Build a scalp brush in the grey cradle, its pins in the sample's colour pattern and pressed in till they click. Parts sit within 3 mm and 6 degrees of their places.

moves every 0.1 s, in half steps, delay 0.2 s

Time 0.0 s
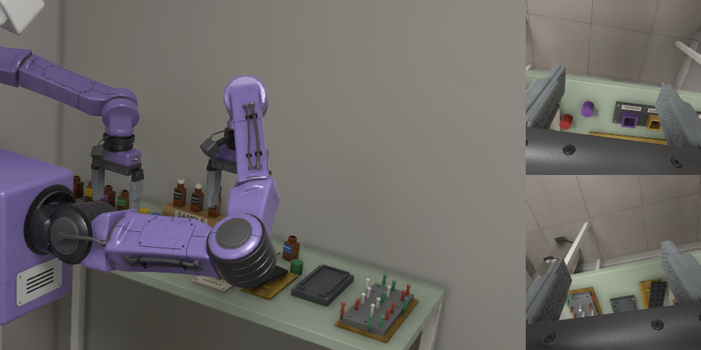C517 R498630598500600500413500550094e502617525 L431655659500600500413500549094e349583669

hold
B504500495
B515500483
B530499466
B543498451
L511506507 B553497441
B559497435
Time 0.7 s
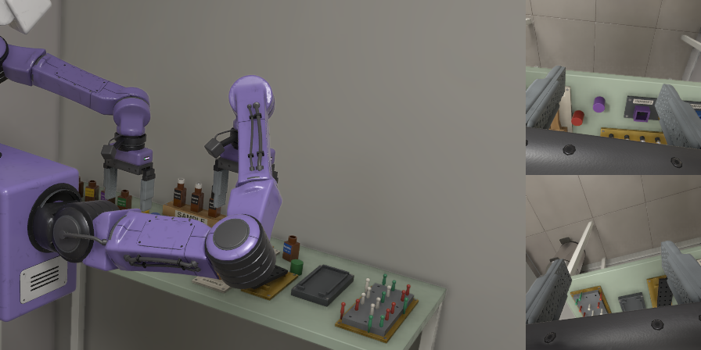C517 R503629595501600500417500555094e503617524 L440654661501600500417500555094e357583676

B560496433
B556497436
L499498496 B549497446
B538498458
B525499472
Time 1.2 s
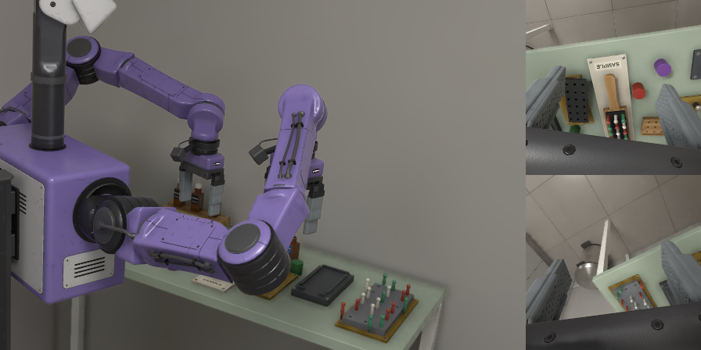C517 R525630590500600500432500574094e506617519 L480655668500600500432500574094e401583701

L492496498 B511499490
L490496499 B503499506
B502500520
B506500534
R504502507 L502502507 B510500546
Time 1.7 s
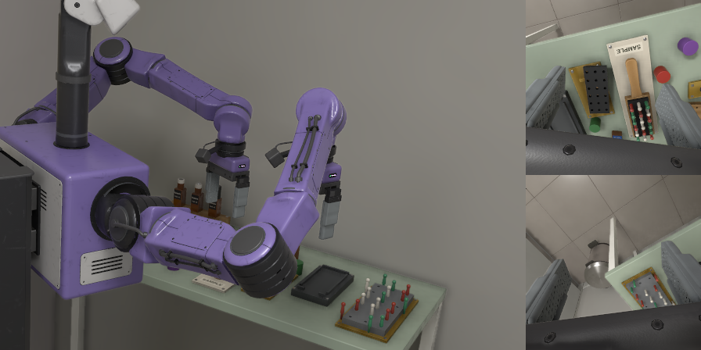C517 R531630588500600500436500577094e508617518 L491655669500600500436500577094e419583708

B513500557
R502500507 B514500566
B515501573
R494496500 L494498500 B516501577
B516501577
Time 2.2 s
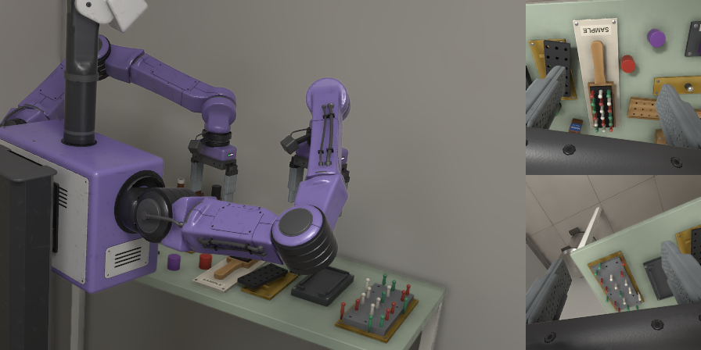C517 R537630618500600500423500563094e526617542 L481655690500600500423500563094e404583712

B516501574
B515501569
B513500562
B511500552
L499498496 B508500540
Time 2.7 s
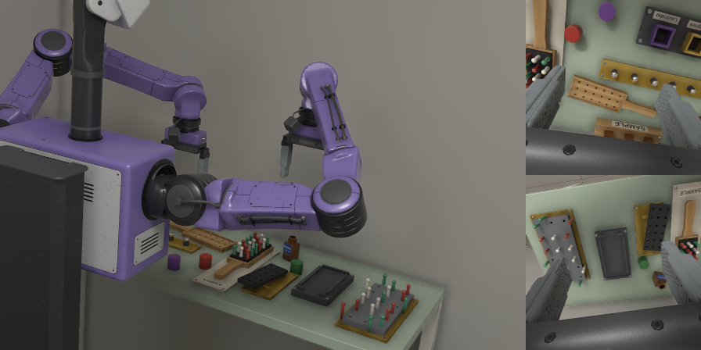C517 R534630659500600500408500540094e545616583 L461655713500600500408500540094e381583714

B506500527
R501500496 B503500512
R503500495 L503500495
hold
L501498496
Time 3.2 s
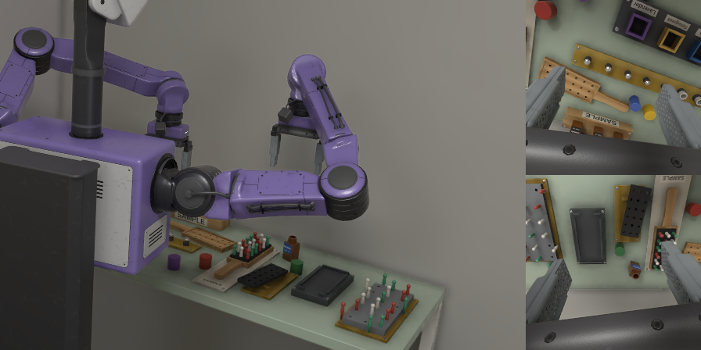C517 R530630675500600500405500530094e549616605 L452655721500600500405500530094e370583713

hold
hold
hold
hold
hold
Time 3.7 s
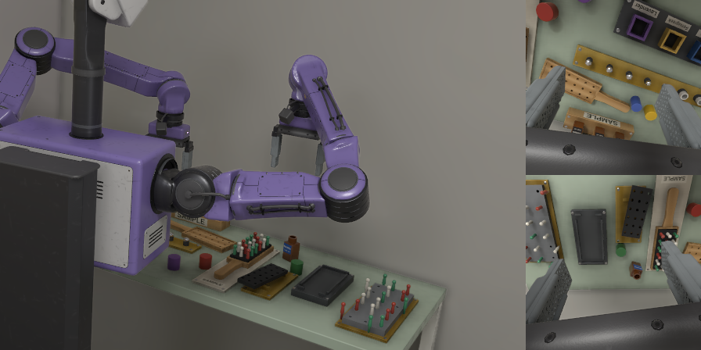C517 R530630674500600500405500530094e549617604 L452655720500600500405500530094e370583713

R490504508500506500500 L485498496500498500500
R479508517500512500500 L463498492500496500500
R460516535500522500500e500476525 L430498483500494500500
R443522549500532500500e500470539 L402496478500492500500
R430528560500538500500 L383496473500490500500
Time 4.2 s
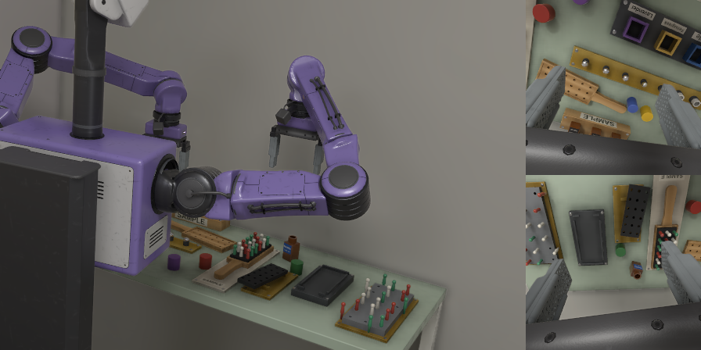C517 R529631676500600500406500535094e549615605 L449655719500600500404500529094e368583713

R424530567502542501500 L373494470500488500500
R422532568502544501500 L374496468500488500500
R422532566502544501500 L380496470498488501500
R422532566502544501500 L403496474
R424530567502544501500 L430496481499494502500
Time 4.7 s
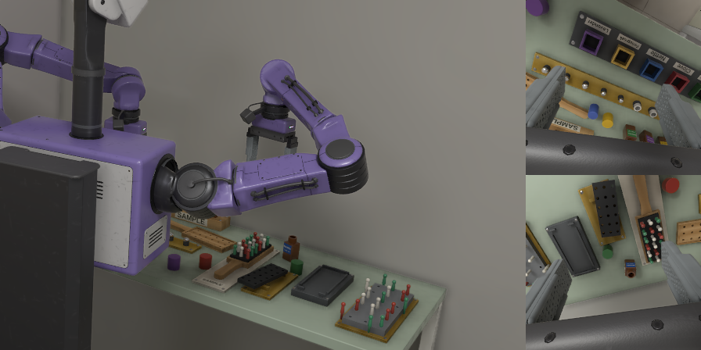C517 R514637689500600499420501560094e548606615 L423654713501600501402501521094e344582709

R427530565502544501500 L461498490499496502500
R432530562502540501500 L485500496
R445524550501532502500
R462518535501524502500
R478508519
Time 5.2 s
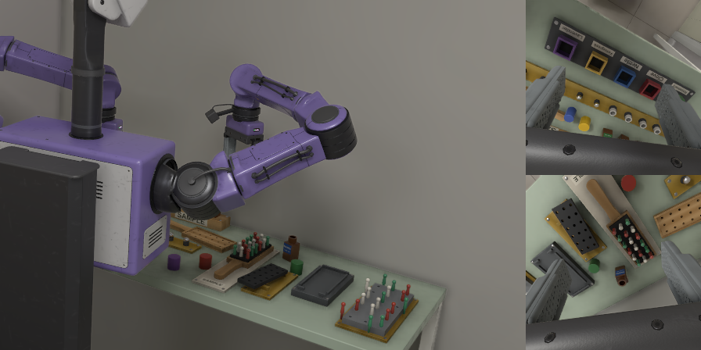C517 R498643703501600499443501582094e542594631 L412654710500600500402500517094e329584704

hold
hold
R500500500
hold
R499502502500502500500
R498508506500506500500
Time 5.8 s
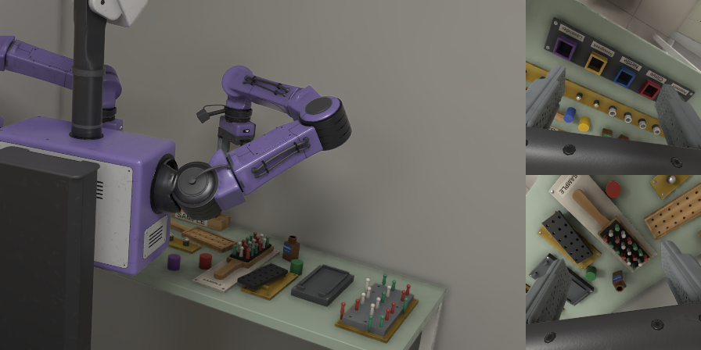C517 R494645706500600500450500586094e539591636 L412654710500600500401500517094e329584704

R496516514500512500497
R493532527500524500500e493502527
R488546538500534500497e487502540
R486556546500542500500e483502547
R483560549500544500497e478500550
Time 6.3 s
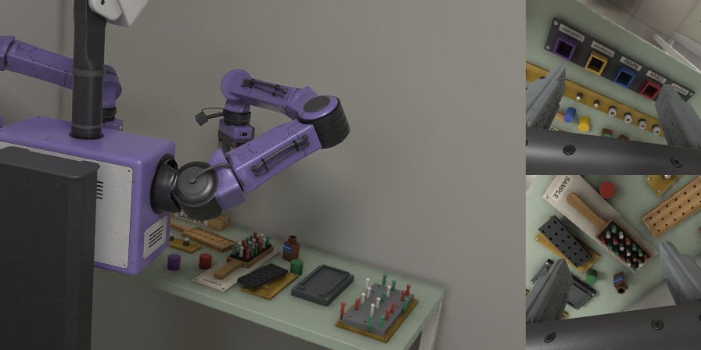C517 R493649709500600500458500591089e539591638 L412653710500600500401500517094e329584704

R483562549500546500500e476502552
R483562549502546501500e473504553
R483562549502546499500e473506553
R485560550502546501495
R484560552500546500500
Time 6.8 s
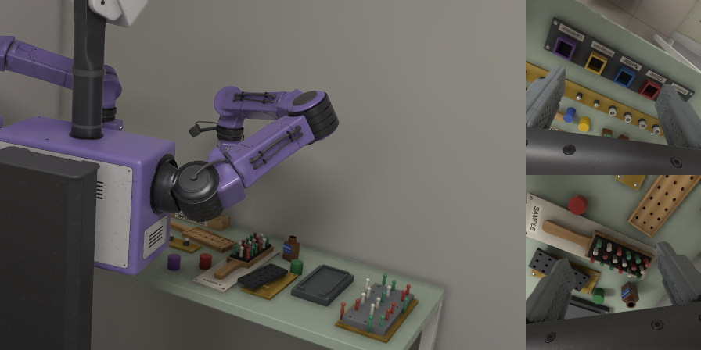C517 R489662720500600499491501600086e534591649 L412654710500600500401500517094e329584704

R484562552500546500500
R482562551500546500500e446492554
R483562549502546501496e434484553
R482560551502546501500e424480552
R485560550502546499500e422488554
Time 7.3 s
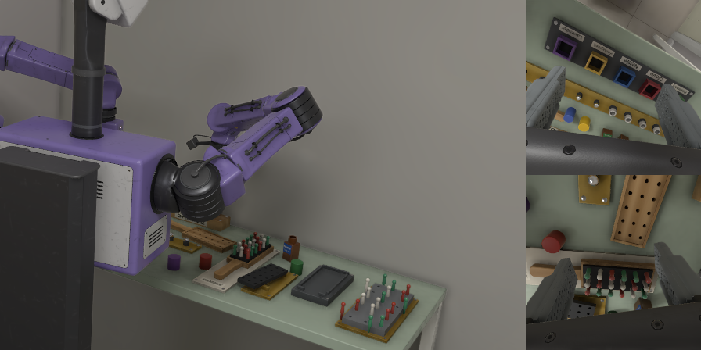C517 R486676731500600499525501597077e526592662 L412654710500600500402500517094e329584704

R485560548502546499500e420494551
R487562542502544501500e423502548
R491570533502530501500e430512543
R494578521502516501497e440520540
R497572510e452522533
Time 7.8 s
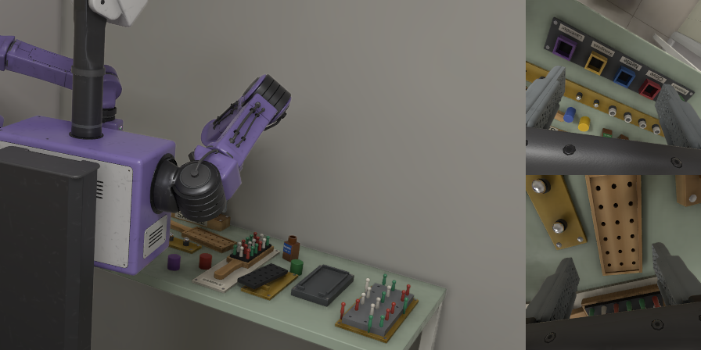C517 R483689741500600499556501583077e509590673 L412654710500600500401500517094e329584705

R499558504e463516523
R500536500
hold
hold
hold
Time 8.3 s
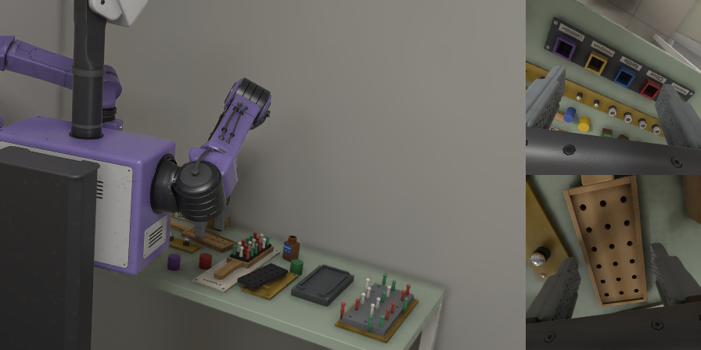C517 R482702743500600500559500580074e499594680 L412654710500600500402500517094e329584704

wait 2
R502508501
R502516501500502500500e488506507
R502522501e483508510
R502522501e483508510
hold
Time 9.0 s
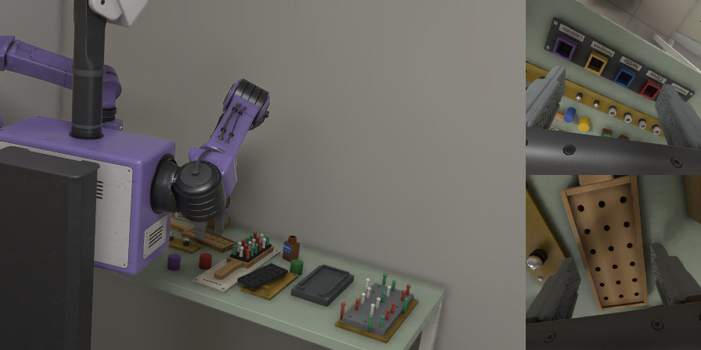C517 R482704743500600500560500580074e498595681 L412654710500600500401500517094e329584705

R500506500500500500460
R499502498500500500460
R499500498500500500460
R499500498500500500490
R498500499500500500490
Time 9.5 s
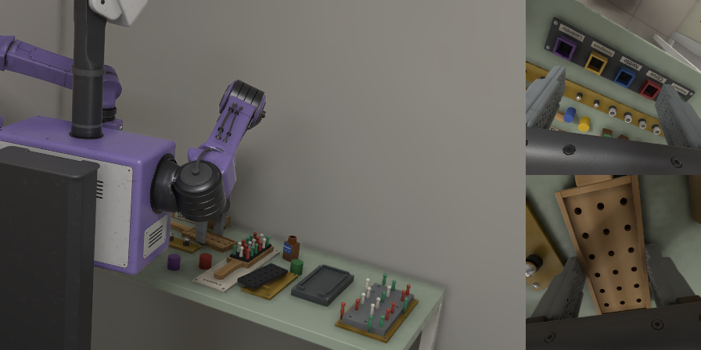C517 R482706743500600500560500580064e496596682 L412654710500600500402500517094e329584705

R500500500500500500490
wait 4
R500482500
R500462500
R500426500
R503404497500498500500e488440466
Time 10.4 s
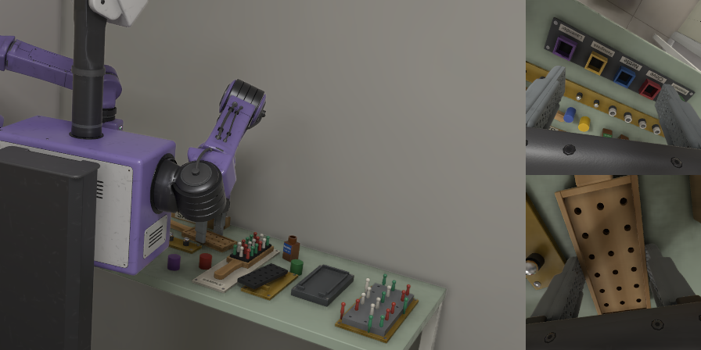C517 R482705743500600500560500580064e496595682 L412654710500600500401500517094e329584705

R514404487500490500500e501440459
R530424475500478500500e520450458
R547456465500468500500e544466458
R561480456500460500500
R569496452500454500500
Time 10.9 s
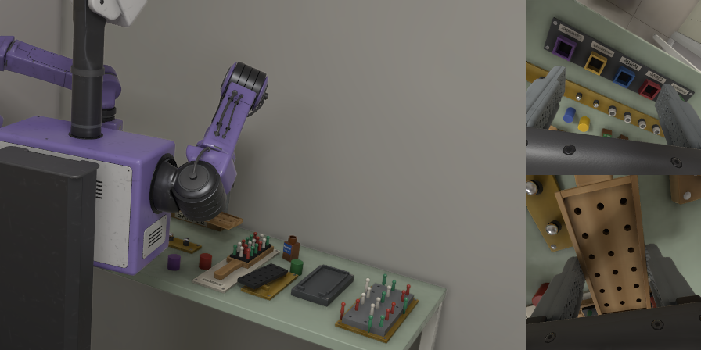C517 R485687740500600500553500585064e496584674 L412654710500600500401500517094e329584705

R572500449500452500500
R570500448498452499500
R570500448499454498500e564498453
R570500448499454498500
R570500448500454500500
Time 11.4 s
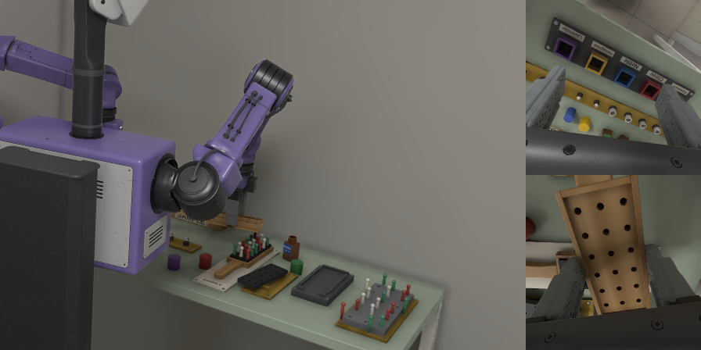C517 R500686730500600500521500598064e509580665 L412654710500600500402500517094e329584705

R570502448500452500500
R570502448500452500500
R568500448500452500500e560516439
R568500448498454499500e559520435
R568500448498454499500
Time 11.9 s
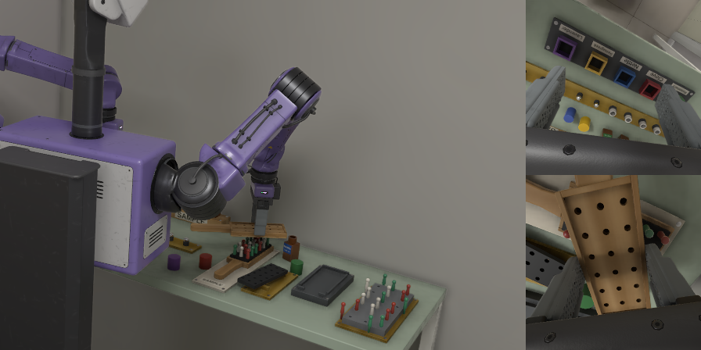C517 R515686718500600501485499599064e523581653 L412654710500600500402500517094e329584705

R570500448498454499500
R570500448500454500500
R569502450500454500500e546530429
R569502450501452498500e544534429
R570500448499452498500e539538430
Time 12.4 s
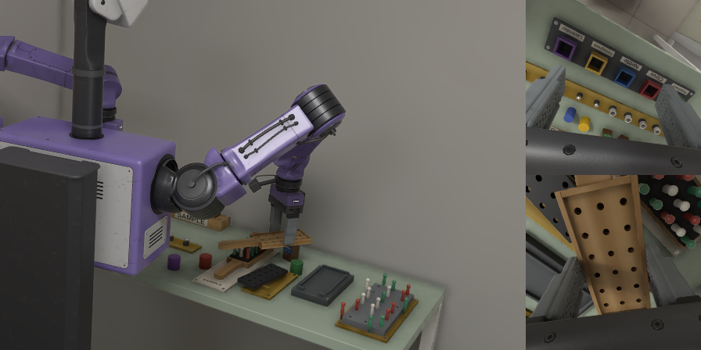C517 R530686707500600500452499588064e535585638 L412654710500600500402500517094e329585704

R570500448499454498500
R570500448498454499500
R567504450500454500500
R564510453500456500500e523548438
R556530459498466499500e521550454
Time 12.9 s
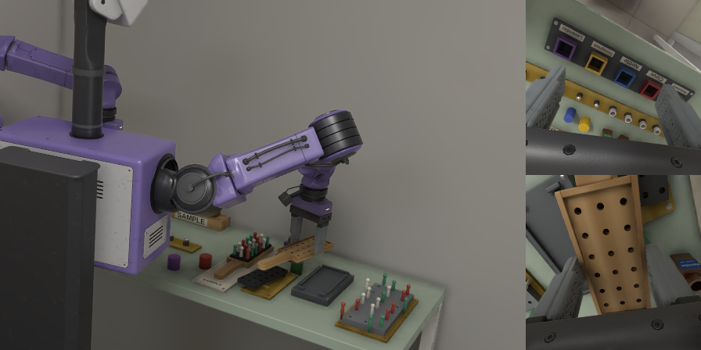C517 R546687696500600500424500565064e543594622 L412654710500600500402500517094e329584705

R547548465498478499500
R533558476499488498500
R521552485
R510534492
hold
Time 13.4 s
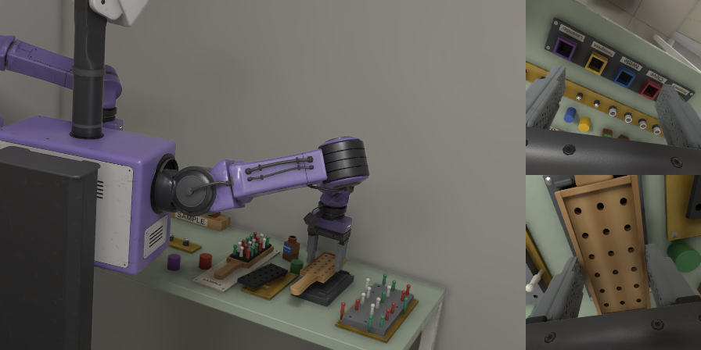C517 R556695688500600500412500548064e548604613 L412654710500600500401500517094e329584705

hold
hold
R500504500
R500508500499500502500
R500510500
R500510500
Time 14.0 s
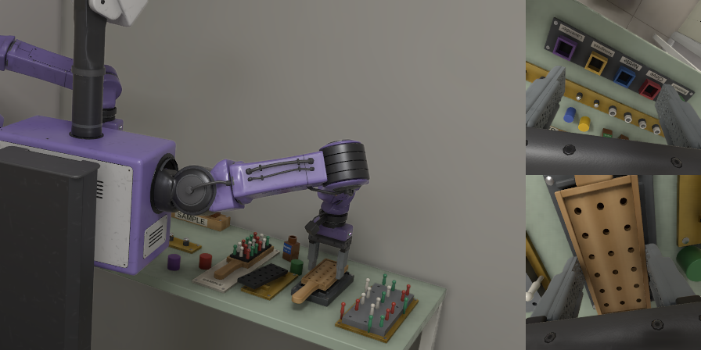C517 R557699687501600500412500547064e548606613 L412654710500600500401500517094e329584705

R498506501
R495506503e502508499
hold
R498508501
R500508500
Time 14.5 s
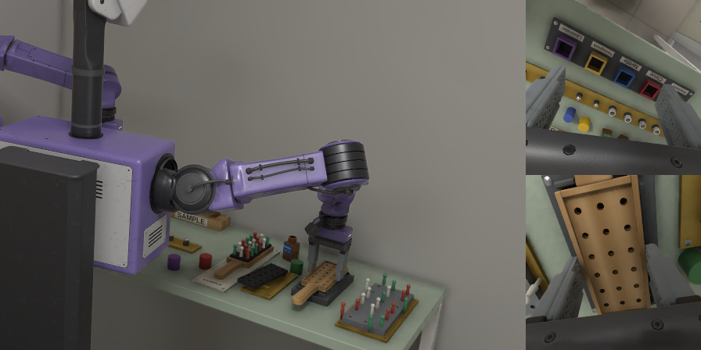C517 R557700688500600499412501547064e548606614 L412653710500600500402500517094e329584705

R500510500
R500508500
hold
hold
hold
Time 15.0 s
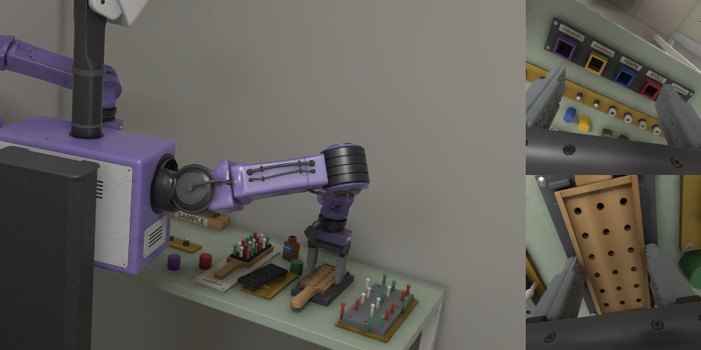C517 R557702688500600500412500547064e549607614 L412653710500600500402500517094e329584705

R500502500502500501510
R500504500502500501508
R500502500
R500500500
R500492500
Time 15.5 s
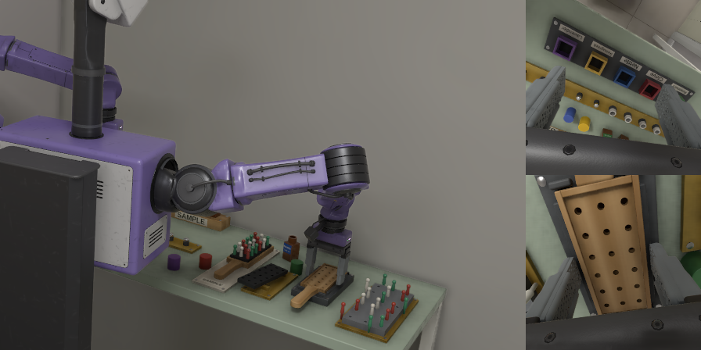C517 R557702688500600500412500547072e549608614 L412654710500600500402500517094e329584705

R500476500
R488456499500502500500
R466442497500504500500
R434446493500508500497e473432501
R401466490498512499500e465418515
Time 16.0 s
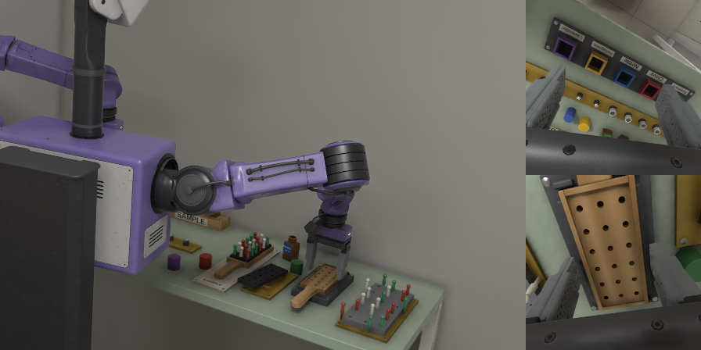C517 R556697688500600501412500548072e548606613 L412654710500600500401500517094e329584705

R379486488498516501500e466426526
R367498487499518502500e469440529
R369508486499518502500e475454533
R377518486499516502500e478466542
R404530489499512502497e485482548
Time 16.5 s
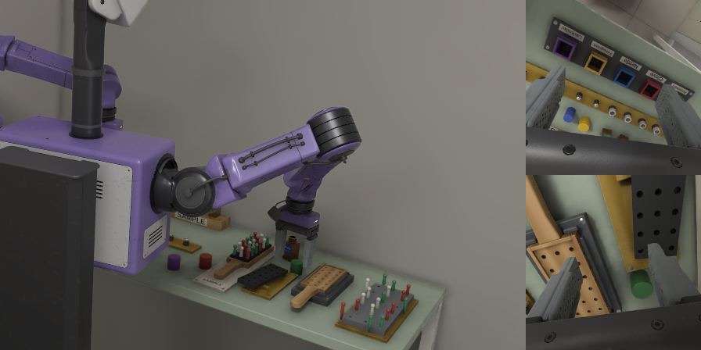C517 R533692686500600500418500557069e542591616 L412654710500600500401500517094e329584705

R441540495e497498543
R473536499e504508530
R492524500
hold
hold
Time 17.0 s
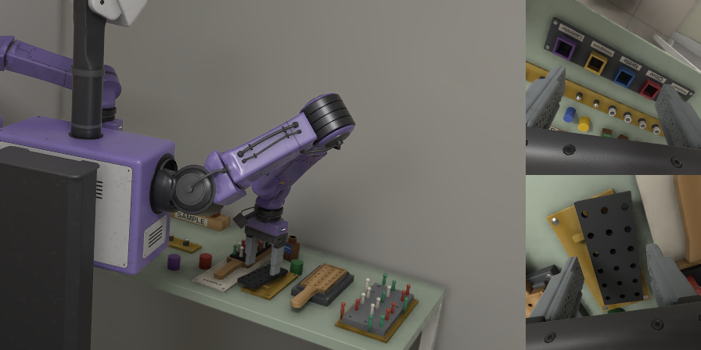C517 R518698684500600500422500562066e539587625 L412654711500600500402500517094e329584704

hold
hold
hold
hold
R500508500
R500516500
